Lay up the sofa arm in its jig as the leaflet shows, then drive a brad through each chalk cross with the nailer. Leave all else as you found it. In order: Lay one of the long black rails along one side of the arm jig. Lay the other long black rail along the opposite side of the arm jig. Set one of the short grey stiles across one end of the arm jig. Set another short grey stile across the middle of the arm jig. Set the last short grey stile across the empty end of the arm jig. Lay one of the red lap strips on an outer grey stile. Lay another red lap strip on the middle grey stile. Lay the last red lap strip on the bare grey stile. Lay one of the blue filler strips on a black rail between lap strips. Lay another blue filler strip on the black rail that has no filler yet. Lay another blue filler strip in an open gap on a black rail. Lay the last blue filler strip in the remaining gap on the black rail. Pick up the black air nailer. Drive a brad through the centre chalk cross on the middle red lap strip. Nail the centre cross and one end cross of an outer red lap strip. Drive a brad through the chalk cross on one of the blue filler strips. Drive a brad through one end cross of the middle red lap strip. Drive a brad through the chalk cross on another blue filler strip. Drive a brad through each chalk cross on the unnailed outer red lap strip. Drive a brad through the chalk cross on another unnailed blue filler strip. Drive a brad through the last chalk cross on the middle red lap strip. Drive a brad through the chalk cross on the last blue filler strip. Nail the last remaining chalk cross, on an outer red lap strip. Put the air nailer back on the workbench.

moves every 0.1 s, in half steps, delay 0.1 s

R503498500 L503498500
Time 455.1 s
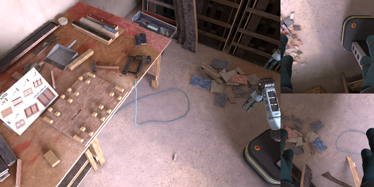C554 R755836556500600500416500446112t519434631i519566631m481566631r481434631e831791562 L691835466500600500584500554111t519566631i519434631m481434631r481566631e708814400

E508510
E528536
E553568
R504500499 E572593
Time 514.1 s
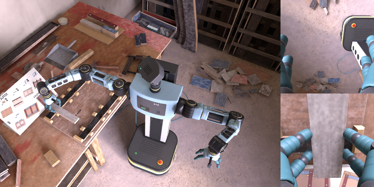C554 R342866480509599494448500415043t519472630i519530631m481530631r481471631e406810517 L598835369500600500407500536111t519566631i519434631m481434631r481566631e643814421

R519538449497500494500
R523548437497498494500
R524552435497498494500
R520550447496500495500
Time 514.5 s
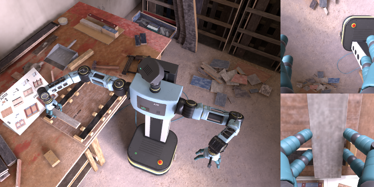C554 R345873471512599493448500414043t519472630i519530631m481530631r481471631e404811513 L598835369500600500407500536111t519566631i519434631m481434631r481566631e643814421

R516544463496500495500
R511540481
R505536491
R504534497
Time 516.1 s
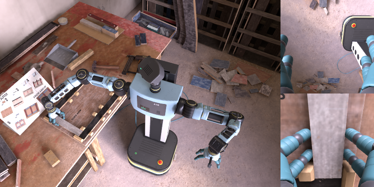C554 R346887466510599494448500415050t519468630i519534631m481533631r481469630e403812509 L598835369500600500407500536111t519566631i519434631m481434631r481566631e643813421

Rm500509500r500488500
Ri500504500m500510500r500488500
Rt500498501i500501500r500490501
R502494501502500501500t500500501m500507500r500492501
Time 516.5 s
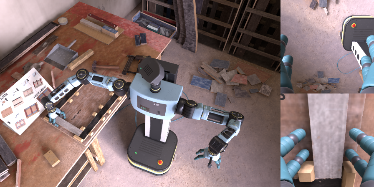C554 R347887466510599494448500414064t519460630i519540631m481540631r481460630e403812509 L598835369500600500407500536111t519566631i519434631m481434631r481566631e643814421

R502482501
R502458501503500506500m500499500r500496500
R504426502504500509500m500496500r500503500
R503404499507506513500t500499500i500501500m500497500
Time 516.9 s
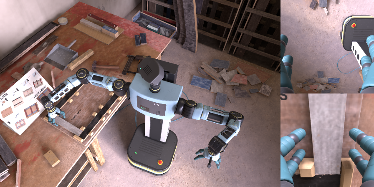C554 R346882466507600496448500414063t519461631i519540631m481542631r481455631e404811511 L598835369500600500407500536111t519566631i519434631m481434631r481566631e643814421

R503396495508514514500r500504500
R500410488508530511500
R496434482505548507500
R496460475504564502500r500501500
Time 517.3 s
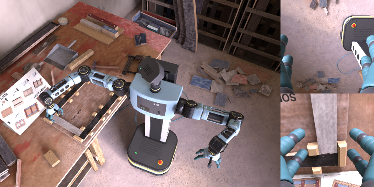C554 R346867464500600499437499422065t519460631i519540631m481541631r481459631e405810514 L598835369500600500407500536111t519566631i519434631m481434631r481566631e643814421

R494480469502576501500
R495492468502584501500
R494498469500588500500
R495498472500588500500
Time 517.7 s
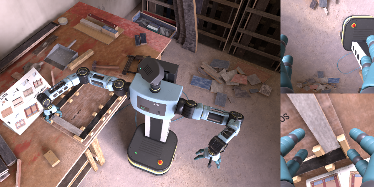C554 R345865459500600500409500458065t519460631i519541631m481541631r481459631e403810509 L598835369500600500407500536111t519566631i519434631m481434631r481566631e643814421

R495498477500588500500
R495498479499588502500
R496498482499588502500
R498498487499588502500
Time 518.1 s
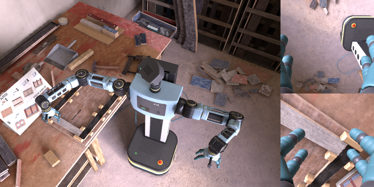C554 R344865455500600500400500506065t519460631i519541631m481541631r481459631e402811505 L598835369500600500407500536111t519566631i519434631m481434631r481566631e643814421

R499500490500588500500
R498500495500588500500
R498498495500588500500
R496498491500588500500
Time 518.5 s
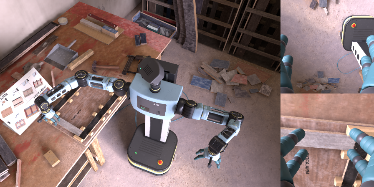C554 R343865454500600500416500553065t519460631i519541631m481541631r481459631e401811504 L598835369500600500407500536111t519566631i519434631m481434631r481566631e643814421

R490498481500588500500
R484500466500584500500
R475500450499580502500
R473498444499566502500e487502427 Le501500498
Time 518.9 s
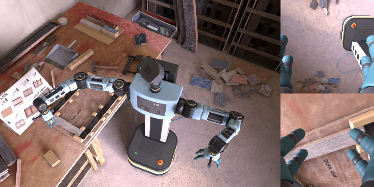C554 R341865449500600500450500587065t519460631i519541631m481541631r481459631e400812497 L598835369500600500407500536111t519566631i519434631m481434631r481566631e643814421

R476498453499550502500e491500433
R483496468499532502500e495498451
R492496482e496500473
Re498500487
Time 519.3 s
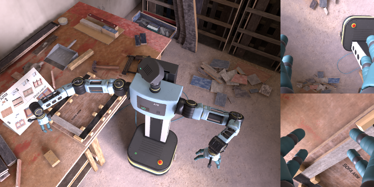C554 R337865442500600500471500596065t519460631i519541631m481541631r481459631e398812488 L598835369500600500407500536111t519566631i519434631m481434631r481566631e643814421

hold
hold
hold
hold
B495500494
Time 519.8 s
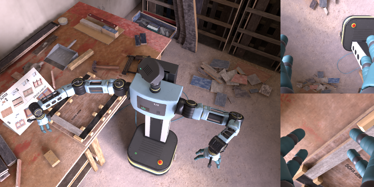C554 R337865442500600500472500596065t519460631i519541631m481541631r481459631e398812488 L598835369500600500407500536111t519566631i519434631m481434631r481566631e643814421

B486500483
R503498506500500500500 B475501470
R503496511 B466502458
B458502448
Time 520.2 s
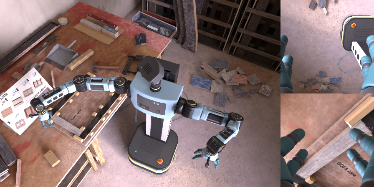C554 R338865460500600500478500598065t519460631i519541631m481541631r481459631e404812508 L594835371500600501409500542111t519566631i519434631m481434631r481566631e642814421

B451503439
B446503432
B442504427
B439505424
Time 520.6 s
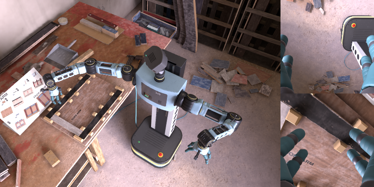C554 R348865517500600500497500600065t519460631i519541631m481541631r481459631e422812552 L582835380500600500419500559111t519566631i519434631m481434631r481566631e638814420

B438505423
B440504425
B442504428
B446504433
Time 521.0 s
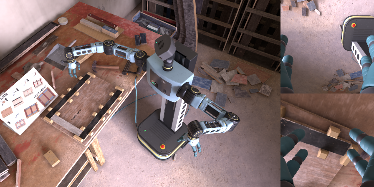C554 R374865581500600500520500598065t519460631i519541631m481541631r481459631e454812597 L571835395500600500435500576111t519566631i519434631m481434631r481566631e634814420

B452503440
B460502449
B468502459
B477501471
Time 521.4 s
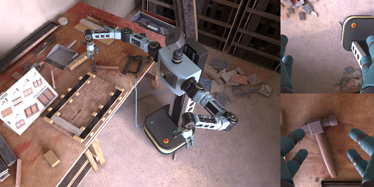C554 R403865623500600500536501593065t519460631i519541631m481541631r481459631e481812624 L565835406500600500449500586111t519566631i519434631m481434631r481566631e631814420

B487500483
B495498494
B500493498
B501483496
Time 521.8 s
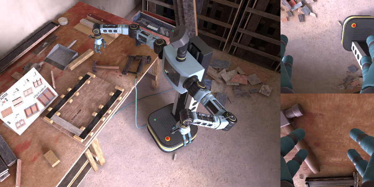C554 R411865633500600500540500592065t519460631i519541631m481541631r481459631e487812630 L563835409500600500452500588111t519566631i519434631m481434631r481566631e630814421

B501472491
B500462488
B500454486
B500447484
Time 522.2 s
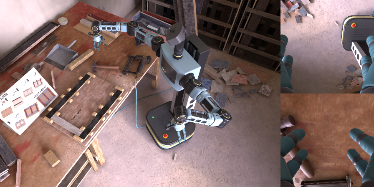C554 R407865649500600500543500590065t519460631i519541631m481541631r481459631e482812646 L553835421500600500455500589111t519566631i519434631m481434631r481566631e619814433

B500442483
B500439481
B501437481
B501437480
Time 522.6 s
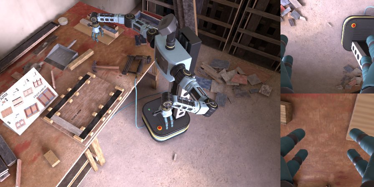C554 R401865681500600500548500588065t519460631i519541631m481541631r481459631e476812675 L535835445500600500460500592111t519566631i519434631m481434631r481566631e600814454

B500438481
B500441482
B500446484
B500454485
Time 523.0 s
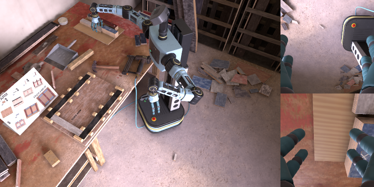C554 R397865715500600500553500585065t519460631i519541631m481541631r481459631e472812703 L517835472500600500465500594111t519566631i519434631m481434631r481566631e584814476

B501462488
B501470491
B500480494
B500490497
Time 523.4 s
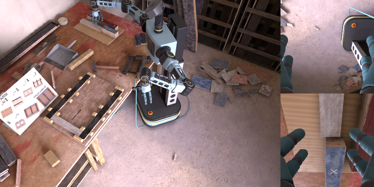C554 R395865735500600500555500583065t519460631i519541631m481541631r481459631e470812718 L507835488500600500468500595111t519566631i519434631m481434631r481566631e575814488

hold
hold
hold
hold
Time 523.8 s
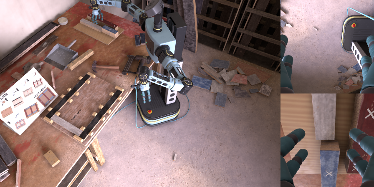C554 R395865736500600500556500583065t519460631i519541631m481541631r481459631e470812718 L506835488500600500468500595111t519566631i519434631m481434631r481566631e575814488

R501502504
hold
hold
hold
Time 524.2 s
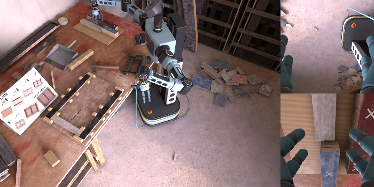C554 R395865736500600500556500583065t519460631i519541631m481541631r481459631e470812718 L506835489500600500468500595111t519566631i519434631m481434631r481566631e575814488

R496500501501500504500
R488504507505500507500
R473514513507500512500
R464528517510500513500
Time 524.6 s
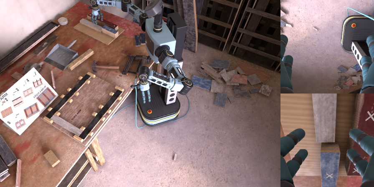C554 R393866737497600502556500583065t519460631i519541631m481541631r481459631e469813718 L506835489500600500468500595111t519566631i519434631m481434631r481566631e575814488

R467552515510500513500
R478572509
R491582506
R499578503
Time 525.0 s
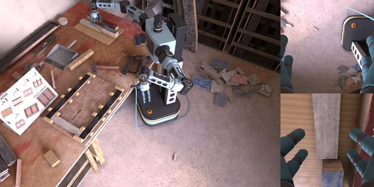C554 R388876739492600506556500583065t519460631i519541631m481541631r481459631e466816716 L506835489500600500468500595111t519566631i519434631m481434631r481566631e575814488

R501560502
R502542499
R502524499
hold
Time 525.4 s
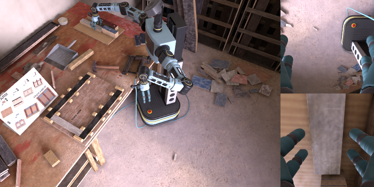C554 R388885739492599506556500583065t519460631i519541631m481541631r481459631e466818715 L506835489500600500468500595111t519566631i519434631m481434631r481566631e575814488

hold
Rt500506500i500494500m500493500r500506500
Rt500512500i500488500m500487500r500512500
Rt500512500i500488500m500488500r500512500
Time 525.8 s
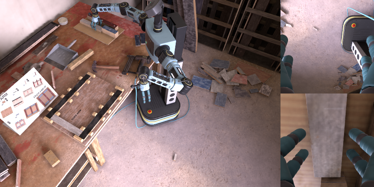C554 R388885739491599506556500583055t519465631i519536631m481536631r481464631e466819715 L506835489500600500468500595111t519566631i519434631m481434631r481566631e575814488

Rt500510500i500489500m500489500r500512500
Rt500509498i500487497m500486497r500513497
Rt500522492i500466487m500466487r500532487
Rt500534484i500450472m500450472r500548473
Rt500535484i500450471m500450471r500548472
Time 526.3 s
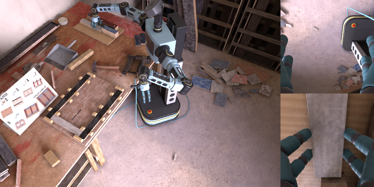C554 R388885739491599506556500583044t519471631i519531631m481531631r481471631e466819715 L506835489500600500468500595111t519566631i519434631m481434631r481566631e575814488

R502498499t500534485i500450471m500450471
hold
Rr500547473
Rt499533485
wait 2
R502486499
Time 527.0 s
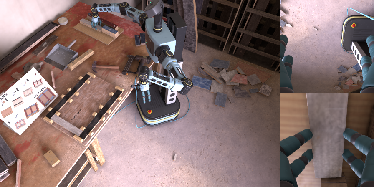C554 R388885739491599506556500583043t518472630i519530631m481530631r481472631e465819715 L506835489500600500468500595111t519566631i519434631m481434631r481566631e575814488

R502468499
R502436499
R504410499501498502500
R505400491501494502500
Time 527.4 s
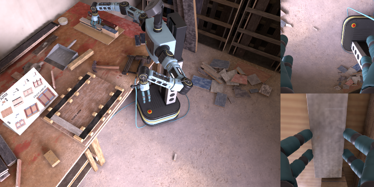C554 R388878739491599506555500583043t518472630i519530631m481530631r481472631e467816716 L506835489500600500468500595111t519566631i519434631m481434631r481566631e575814488

R508406477501488502500
R514434447500472500500
R519460417500456500500
R523482396500440500500
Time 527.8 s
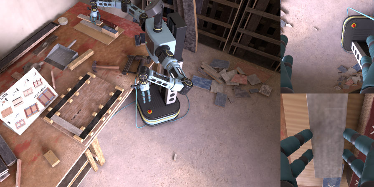C554 R389865732490599505544500590043t518472630i519530631m481530631r481472631e471813719 L506835489500600500468500595111t519566631i519434631m481434631r481566631e575814488

R525492385500432500500
R517498392500428500500
R510500410499426498500
R509500447497426499500
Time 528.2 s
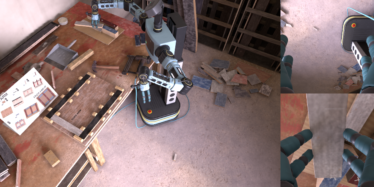C554 R392865715489599502507499600043t518472630i519530631m481530631r481472631e474813722 L506835489500600500468500595111t519566631i519434631m481434631r481566631e575814488

R518500484497426499500
R535500534498426501500
R555498573498426501500
R568498600500426500500
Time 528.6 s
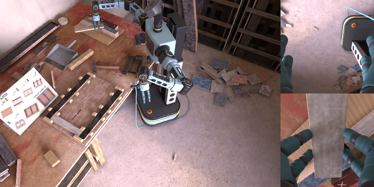C554 R396865717490599496465500594043t518472630i519530631m481531631r481472631e478812724 L506835489500600500468500595111t519566631i519434631m481434631r481566631e575814488

R575498612500426500500
R575498614500426500500
R576498616500426500500e551494521
R576498616500426500500e543496517
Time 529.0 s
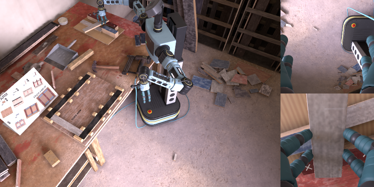C554 R408865735492599492430500571043t518472630i519530631m481531631r481472631e488810728 L506835489500600500468500595111t519566631i519434631m481434631r481566631e575814488

R576498616500426500500e535500512
R576498616500426500500
R575498614500426500500
R573498609500430500500
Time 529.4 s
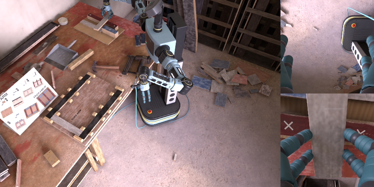C554 R420865754496599489407500537043t518472630i519530631m481531631r481472631e493810730 L506835489500600500468500595111t519566631i519434631m481434631r481566631e575814488

R567498598502436499500
R552498578503450501500
R537498554502464499500
R521498531t501533486i499450470m499450470r499547473
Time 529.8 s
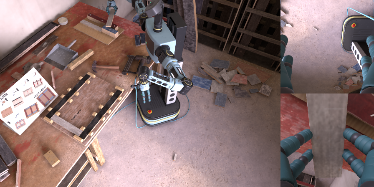C554 R429865769499599489400500507043t518472630i519530631m481531631r481472631e492810730 L506835489500600500468500595111t519566631i519434631m481434631r481566631e575814488

hold
hold
hold
hold
hold
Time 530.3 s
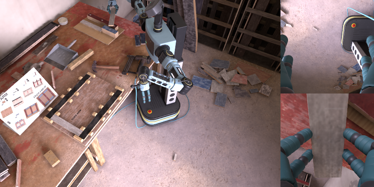C554 R430865770500599489400500503043t519472630i519530631m481530631r481471631e491810729 L506835489500600500468500595111t519566631i519434631m481434631r481566631e575814488

B500505506
B499514518
B498524531
B497533543
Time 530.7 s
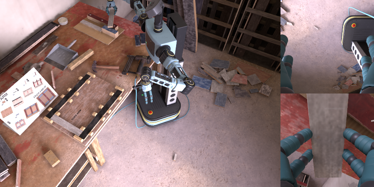C554 R424866760501599489400501498043t519472630i519530631m481530631r481471631e488810722 L514835483501600500464501593111t519566631i519434631m481434631r481566631e583814485

B497541553
B496548561
B495553568
B494556574
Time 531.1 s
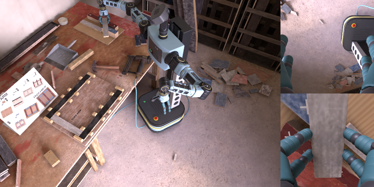C554 R409865717503599490402501480043t519472630i519530631m481530631r481471631e478810691 L547835460500600500448500585111t519566631i519434631m481434631r481566631e614814475

B493558576
B493558576
B493557575
R504498502498498502500 B494554571
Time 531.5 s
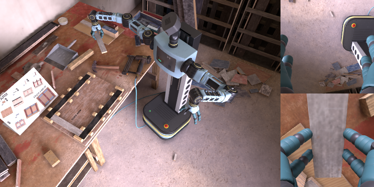C554 R401865661505599491409500458043t519472630i519530631m481530631r481471631e473810651 L594835442500600500430500571111t519566631i519434631m481434631r481566631e656814472

B495550565
B496543556
B497536547
B498527536
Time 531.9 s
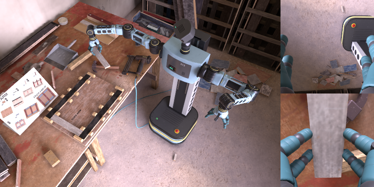C554 R404864617506599491418500442043t519472630i519530631m481530631r481471631e477810621 L632836435500600500418500558111t519566631i519434631m481434631r481566631e687814476

R497502503 B499518524
B499508511
B504498509
B513489520
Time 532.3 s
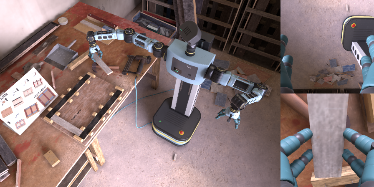C554 R405864605506599491421499438043t519472630i519530631m481530631r481471631e477810612 L642835435500600500415500553111t519566631i519434631m481434631r481566631e694814478

B524482538
B532477553
B538473562
B541472566
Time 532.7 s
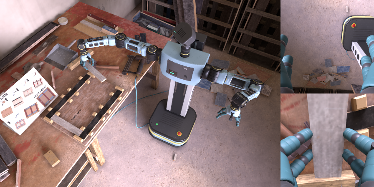C554 R385865571507599492431499428043t519472630i519530631m481530631r481471631e456810589 L644835438500600500409500541111t519566631i519434631m481434631r481566631e690814487

B540473564
B534476557
B526481544
Rt499532487 B517488528
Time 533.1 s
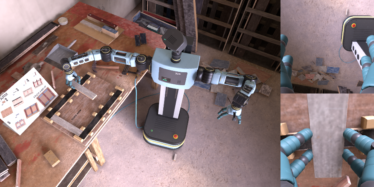C554 R368866527509599494444500417043t519472630i519530631m481530631r481471631e436810557 L646835439500600501403500524111t519566631i519434631m481434631r481566631e684814498

hold
hold
hold
hold
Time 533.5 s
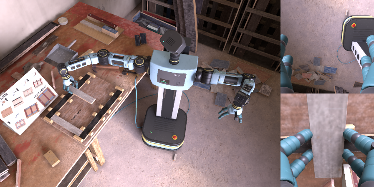C554 R368864523509599494446499416043t518471630i519530631m481530631r481471631e434810554 L648835441500600500403500523111t519566631i519434631m481434631r481566631e683814499

hold
hold
hold
hold
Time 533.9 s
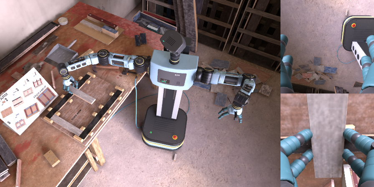C554 R367865522509599494446500416043t518471630i519530631m481530631r481471631e434810553 L647835440500600500403500523111t519566631i519434631m481434631r481566631e683814498

hold
hold
hold
hold
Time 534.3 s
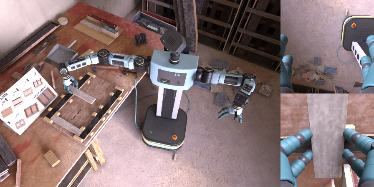C554 R367865523509599494446500416043t518471630i519530631m481530631r481471631e434810554 L647835440500600500403500523111t519566631i519434631m481434631r481566631e683814498

hold
hold
hold
R509506494498500499500
R516518485
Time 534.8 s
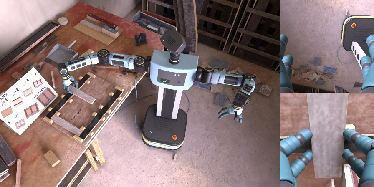C554 R368865522509599494446499416043t518471630i519530631m481530631r481471631e434810554 L647835440500600500403500523111t519566631i519434631m481434631r481566631e683814498

R530536470498498496500
R544552458496496492500
R546560455
R540558463495498494500
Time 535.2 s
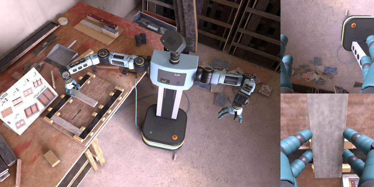C554 R373873516512599493447500415043t518471630i519530631m481530631r481471631e434810555 L647835440500600500403500523111t519566631i519434631m481434631r481566631e683814498

R528552476
R517546488
R508542496
R503534500
